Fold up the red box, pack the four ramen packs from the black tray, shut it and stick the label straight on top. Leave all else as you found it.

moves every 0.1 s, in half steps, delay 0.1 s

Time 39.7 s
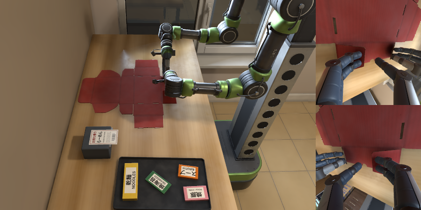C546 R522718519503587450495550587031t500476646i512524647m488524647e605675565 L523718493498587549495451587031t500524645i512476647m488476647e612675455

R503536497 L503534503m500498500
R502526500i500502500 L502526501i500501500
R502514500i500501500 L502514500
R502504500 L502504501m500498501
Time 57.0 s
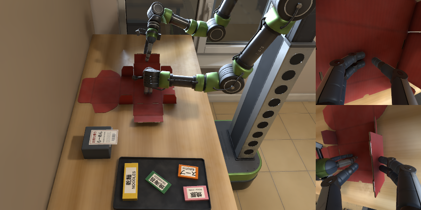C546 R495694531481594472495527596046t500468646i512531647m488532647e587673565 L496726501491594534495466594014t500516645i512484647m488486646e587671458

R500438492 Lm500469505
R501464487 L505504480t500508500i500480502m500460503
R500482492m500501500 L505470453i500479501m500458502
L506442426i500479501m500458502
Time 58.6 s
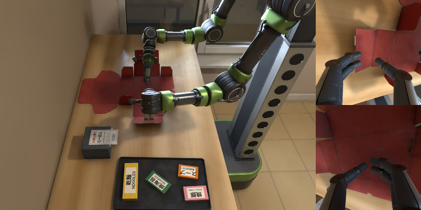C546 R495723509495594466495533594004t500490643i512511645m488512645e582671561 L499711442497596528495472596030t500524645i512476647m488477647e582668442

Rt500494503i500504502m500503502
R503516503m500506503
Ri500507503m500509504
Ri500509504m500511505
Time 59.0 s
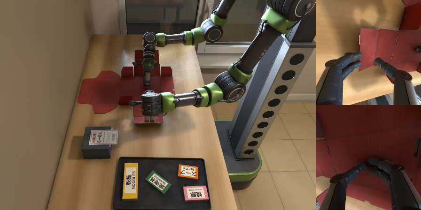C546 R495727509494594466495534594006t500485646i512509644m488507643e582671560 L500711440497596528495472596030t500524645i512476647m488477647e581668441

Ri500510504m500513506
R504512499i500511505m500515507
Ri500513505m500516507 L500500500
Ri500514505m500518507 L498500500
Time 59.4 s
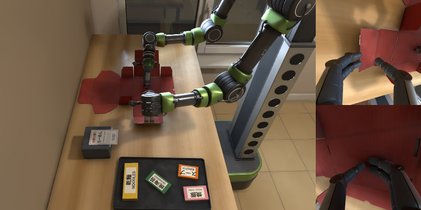C546 R495727509494594466495534594007t500484646i512510644m488508643e581671560 L499711440497596528495472596030t500524645i512476647m488477647e581668441

Ri500514505m500519507
Ri500515505m500520507
Ri500516505m500521507
Ri500517505m500522507
Rm500523507
Ri500518505m500524507 L500506500
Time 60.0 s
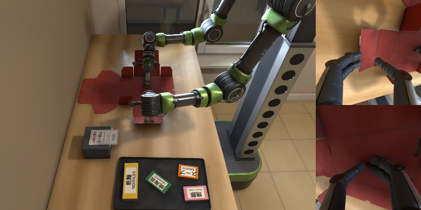C546 R495727508494594466495534594009t500484646i512511645m488509644e581671560 L499711440497596528495472596030t500524645i512476647m488477647e581668441

Rm500525507 L499536488498500499500
Ri500519506m500526508 L499568478495502497500
Rm500527508 L499580486
Ri500519505m500528507 L500570506498500500500
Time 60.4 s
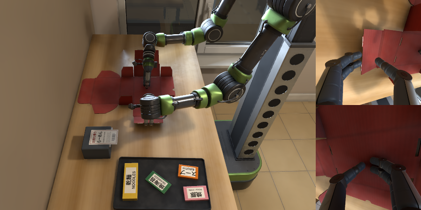C546 R495726508494594466495534594010t500484646i512512646m488511645e581671560 L499716438498596527495473596030t500524645i512476647m488477647e580667440

Ri500519505m500528507 L500542533505498505500
Ri500519505m500528507 L500518551513496509500
Ri500520505m500529507 L499502562521496509500
Rm500530507 L498498566527498508500
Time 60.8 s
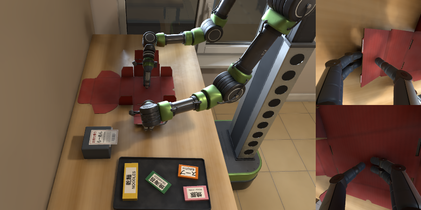C546 R495726508495594466495534594011t500484646i512513646m488512645e581671560 L499726442496596529495471596030t500524645i512476647m488477647e581668441

Rm500531507 L496496569526500504500
Rm500531506 L496498567521500501500
Ri500520505m500532506 L497498556513500501500
Ri500520504 L498498542
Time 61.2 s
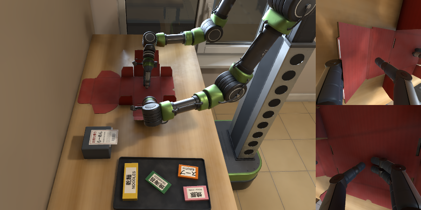C546 R495726508495594466495534594012t500484646i512514647m488512646e581671560 L498725453493590542495457590031t500524645i512476647m488476647e583669443

Rm500533506 L500488527503500503500i500502499
Ri500521504 L500476516499498504500
Rm500534506 L499460515496496507500m500502499
L501448520490496509500t500503500i500499499m500498499
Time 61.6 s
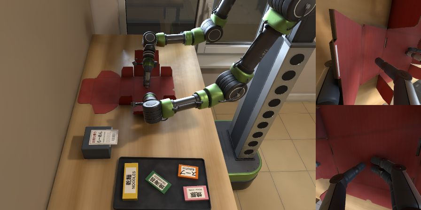C546 R495726508495594466495534594012t500484646i512515647m488513646e581671560 L498723458491589545496455589031t500524645i512475647m488476647e584670445

Rm500535505 L500442533483496508500
L499442548478496510500t500504500i500497500m500496500
Rm500535505 L499448562476496510500t500505500i500496500m500495500
Rm500536505 L499456570478496510500t500505500i500496500m500495500
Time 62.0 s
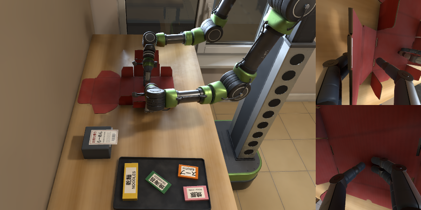C546 R495726508495594466495534594013t500484646i512515647m488513646e581671560 L498714463486592537496462593037t500527645i512472646m488473646e590672449

L499466570483496508500i500497499m500495500
Rm500536505 L497476565492496508500
L498486550498498507500
Ri500519504m500537505 L498490535m500501500
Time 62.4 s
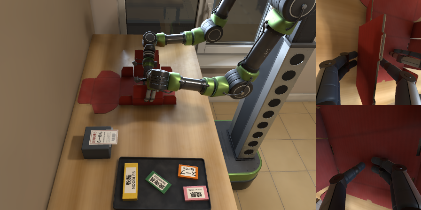C546 R495726508494594466495534594013t500484646i512516647m488513646e581671560 L497708474480595526495473596048t500532645i512467646m488466647e594673453

L500480516500500502500i500502500m500502500
L499464502i500503500m500503499
L499440494m500504499
Rm500538505 L498420492m500505499
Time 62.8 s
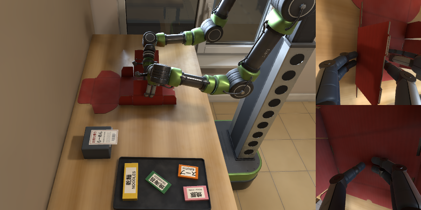C546 R495726508494594466495534594013t500484646i512516647m488514646e581671560 L497705478478594526495473596048t500532645i512468646m488465647e595673454

L499408496
L500410500m500504500
Ri500518504 L500428508500500500500
R500518510502500500500t500496499i500522503m500542503 L505454513499500502500t500496500i500503500m500504500
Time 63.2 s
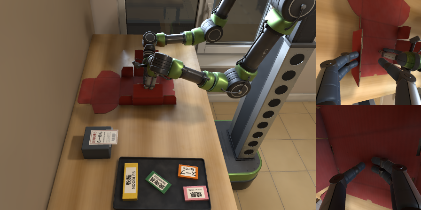C546 R495726508494594465495534594013t500484646i512516647m488514646e581671560 L497690476478594526495473596046t500532645i512469646m488469646e591672453

R488490519508500498500t500494500i500525503m500546502 L532488511489498513500t500495500i500510500m500509500
R475456531515500494500i500526503m500547502 L563516505479496524500t500495500m500504500
R464424538521500493500t500497500i500521501m500542500 L589534501472496530500t500495500i500504500m500504500
R458404537521498495500i500500499m500527498 L601538500471496532500t500495500i500503500m500503500
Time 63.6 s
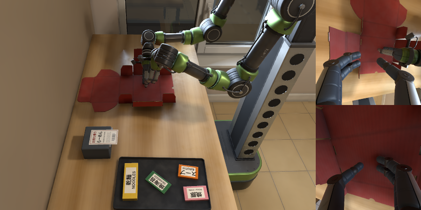C546 R494724509495594468495532595029t500480646i512527649m488526648e579670560 L500685478474594522495476597036t500528645i512475646m488475646e596674454

R452400539523498494500i500485498m500482500 L602540497471496534500t500498499i500501500m500501500
R445412543525498494500i500482498m500466500 L598546496471496534500t500489496i500509498m500508498
R431442552527498493500i500487498m500467499 L569572495478496526500t500497499i500502500m500502500
R418474560527498491500m500480498 L536592495485498516500t500490497i500507498m500507498
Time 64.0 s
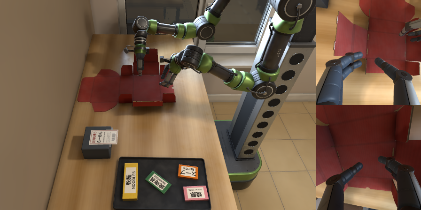C546 R486710516499598480496520598044t500478645i512531648m488548649e569666559 L516692477456589505496492600028t500523645i512479646m488478646e625675455

R420510561525498492500m500491498 L510578498t500501502i500500501m500500501
R432528556523500492500 L502544500t500504502i500496501m500498501
R462526538516500496500i500499500
R484512520
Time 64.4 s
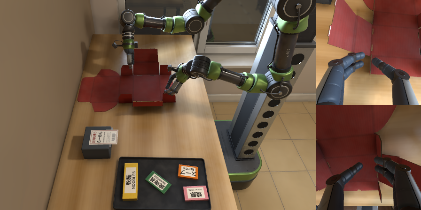C546 R471707527505600497495503600026t500478645i512522647m488522647e553656558 L522705476447585497495500600019t500518644i512483646m488481646e637673454

hold
hold
hold
R498514515 L498514517
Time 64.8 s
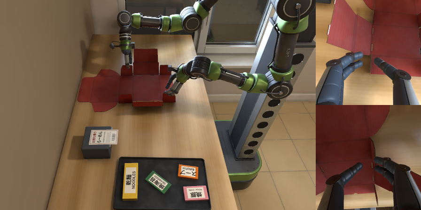C546 R469708530506600501495500600026t500478645i512521647m488521647e551655558 L522705477447585497495500600025t500522645i512479646m488480646e637673454

R494528526500498500500 L496528532500498500500
R497548528 L498548532
R499556515500498502500 L500556518500498502500
R501546506500498502500 L503546505
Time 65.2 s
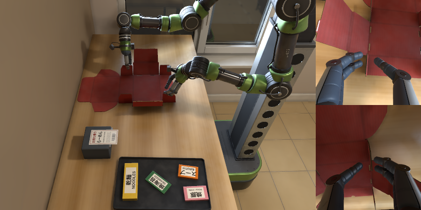C546 R468713533506600501495500600026t500478645i512521647m488521647e550654559 L521710480448585497494500600025t500522645i512479646m488480646e637673452

hold
L502506500
Rt500504500i500496500m500496500 Lt500497500i500503500m500503500
Rt500505500i500495500m500495500 Lt500496500i500504500m500504500
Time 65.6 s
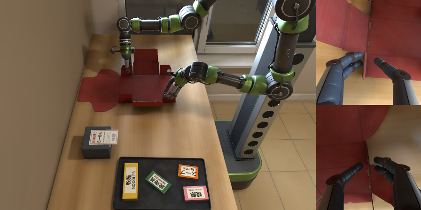C546 R468718533505600501494499600026t500478645i512521647m488521647e550654560 L522715481447585497494500600025t500522645i512479646m488480646e638673452

Rt500505500i500495500m500495500 Lt500496500
Rt500505500i500495500m500495500 L502500500t500496500i500504500m500504500
Rt500505500i500495500m500495500 Lt500496500i500504500m500504500
Rt500505500i500495500m500495500 Lt500496500i500504500m500504500
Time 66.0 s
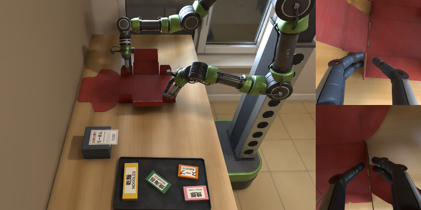C546 R468719534505600501494499600015t500484645i512516647m488516647e550654560 L521715481447585497494500600017t500517645i512483646m488483646e638673452

Rt500505500i500495500m500495500 Lt500496500i500504500m500504500
Rt500505500i500495500m500495500 Lt500496500i500504500m500504500
Rt500505500i500495500m500495500 Lt500496500i500504500m500504500
Rt500505500i500494500m500495500 Lt500496500i500504500m500504500
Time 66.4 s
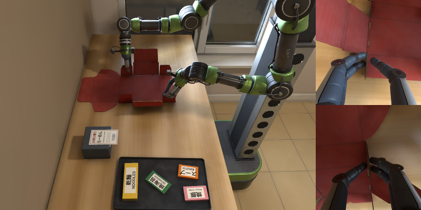C546 R468719533505600501494499600003t500490646i512510647m488510647e550654559 L521716481447585497494500600008t500512645i512487646m488488646e638673452

Rt500505498i500496498m500496498 Lt500496500i500504500m500504500
Rt500515492i500488494m500488494 Lt500496500i500504500m500505500
Rt500524484i500481489m500481489 Lt500501500i500505500m500499500
Rt500526482i500478488m500479488 Lt500495498i500503499m500504498
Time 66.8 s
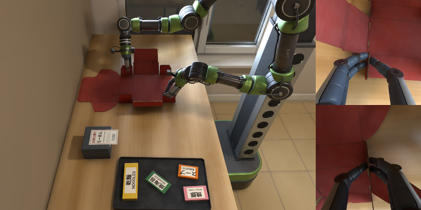C546 R468719534505600501494499600000t500492645i512508647m488508647e550654560 L521716481447585497494500600001t500509646i512491647m488491647e638673452

Rt500526483i500478488m500478488 Lt500484492i500511495m500512494
Rt500525485 Lt500474485i500518490m500520490
Lt500474483i500520489m500522489
Lt500474484i500521489
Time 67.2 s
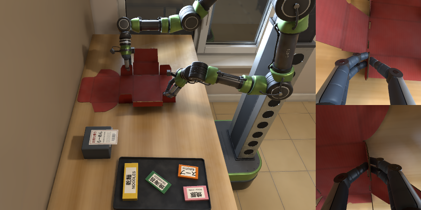C546 R468719534505600501494499600000t500494644i512507646m488507646e550654560 L521716481447585497494500600000t500507645i512493646m488492646e638673452

Lt500475484
Li500521488
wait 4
R504496499
hold
hold
hold
